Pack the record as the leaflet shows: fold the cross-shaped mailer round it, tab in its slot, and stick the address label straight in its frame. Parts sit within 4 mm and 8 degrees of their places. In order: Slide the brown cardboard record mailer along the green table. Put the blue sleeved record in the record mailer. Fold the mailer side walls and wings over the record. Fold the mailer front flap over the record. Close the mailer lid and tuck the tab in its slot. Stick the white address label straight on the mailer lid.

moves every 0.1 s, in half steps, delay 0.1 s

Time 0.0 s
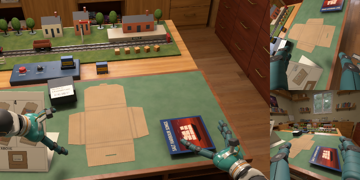C540 R550675404454506589589498546126t500425646i512574647m488574647e609672285 L430678409539575553542537417126t500575645i512426647m488426647e341626343

hold
B501499502
B502495506
B505489512
B508484519
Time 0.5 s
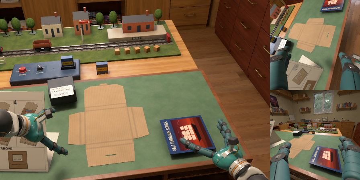C540 R550675405453506588588498547126t500425646i512574647m488574647e610672286 L429678409538575554543537418126t500575645i512426647m488426647e342626342

B510479524
B512475529
B513472533
B515469537
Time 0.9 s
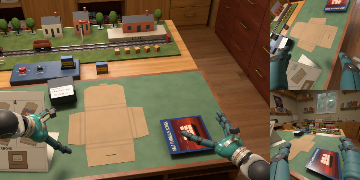C540 R552675415446506584584498554126t500425646i512574647m488574647e620672300 L431678409534575557550537421126t500575645i512426647m488426647e348626337

B516467540
B517466542
B518465542
B518465541
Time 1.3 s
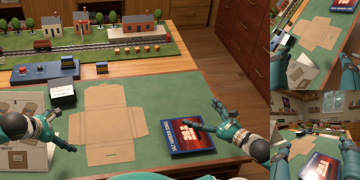C540 R553675431436506577577498564126t500425646i512574647m488574647e634672324 L434678410527575560559537428126t500575645i512426647m488426647e360626327

B517466540
B516468538
B514471536
B513474532
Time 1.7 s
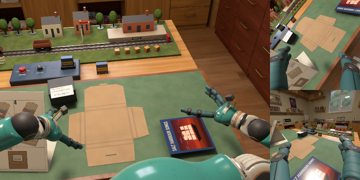C540 R552675447427506568569498573126t500425646i512574647m488574647e646672351 L436678411519575563567537436126t500575645i512426647m488426647e373626320

B511477527
B509481522
B507486517
B504492511
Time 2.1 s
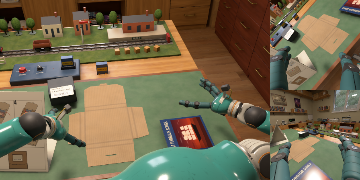C540 R550675457422506562563498578126t500425646i512574647m488574647e652672370 L438678412514575564572537441126t500575645i512426647m488426647e383626316

B501497504
hold
hold
hold
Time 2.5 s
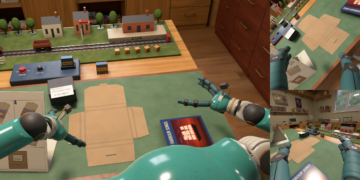C540 R549675457421506561562498579126t500425646i512574647m488574647e653672374 L437678411513575565573537442126t500575645i512426647m488426647e385626315

hold
R503484503517496499500t500507500i500493500m500493500 L492462525525508511500
R505466503536494496500t500512500i500488500m500488500 L486424548546518521500
R508460504543492495500t500511500i500489500m500489500 L485412554552522524500
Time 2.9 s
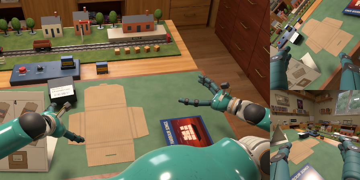C540 R549673458420502560560490579123t500429646i512570647m488570647e653671374 L436672416512567573568548444126t500575645i512426647m488426647e384627314

R508460506544492497500t500509499i500490499m500490499 L484412553555520525500
R507462505541492497500t500507500i500489500m500489500 L487416547554520527500
R508466504541492497500t500506500i500489500m500489500 L489420540553520532500
R507472502540490495500t500506500i500488500m500488500 L492422530552518534500
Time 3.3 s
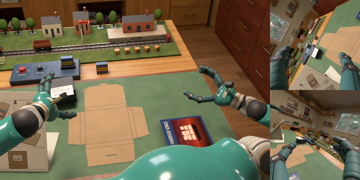C540 R551664459417486553554463575097t500441646i512555647m488555647e653671374 L433653427514537592546579461126t500575645i512426647m488426647e384631311

R506476500540490492500t500507500i500489500m500489500 L495424522551516536500
R506482498539490491500t500507500i500489500m500489500 L499432517548516535500
R506488495536488490500t500508500i500488500m500488500 L500438513546516540500
R506494492535488489500t500508500i500488500m500488500 L506448508545514541500
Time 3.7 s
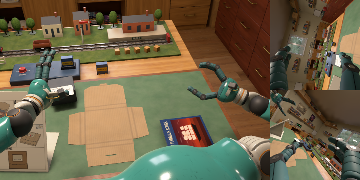C540 R552659458412477541546438564076t500449646i512542647m488542647e653670377 L432636433521506598518598491126t500575645i512426647m488426647e383633311

R505500491534488487500t500509500i500488500m500488500 L509456505543512542500
R505504491532488486500t500509500i500488500m500488500 L514464501543510545500e496512514
R507510489531488484500t500509500i500489500m500489500 L518470500541510546500
R508516488530488483500t500512500i500494500m500494500 L523478499541512549500
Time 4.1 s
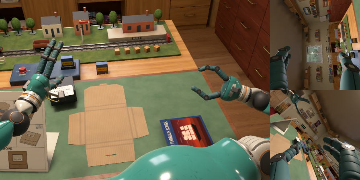C540 R553659455406478526533419549052t500459646i512528647m488528647e653667380 L435626434532483593485596522126t500575645i512426647m488426647e382635313

R509520489529488481500t500512500i500496500m500496500 L528486500541512549500
R512524493527488480500t500512500 L535500502540510550500
R513528494526488478500t500503499i500496499m500496499 L538508502537510550500
R516534494525486477500t500511496i500490497m500490497 L539516503535510551500
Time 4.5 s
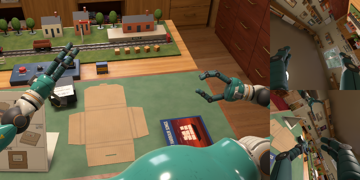C540 R556664453402488514516407532033t500473646i512523647m488523647e653663382 L443624434548472583455573551126t500575645i512426647m488426647e379649319

R516538494522486476500t500503499i500498499m500498499 L544524505535510551500
R519542495521488475500t500510498i500495499m500495499 L545534507534512553500
R523546496521488475500t500499502i500505502m500505502 L546542508534514553500
R526546499518488475500 L547550510532514551500
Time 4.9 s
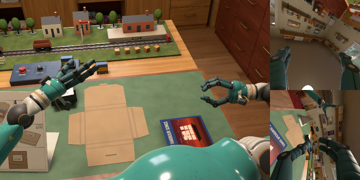C540 R560674451400505503495401516020t500480644i512517645m488517645e653658384 L453630435566475571438535570126t500575645i512426647m488426647e381676333

R528548500514488473500 L549556511531514552500
R533550499512488471500i500502500m500502500 L550562513531516555500
R534550500511488473500 L547566513529516554500
R538550502510490471500 L544570515528516552500
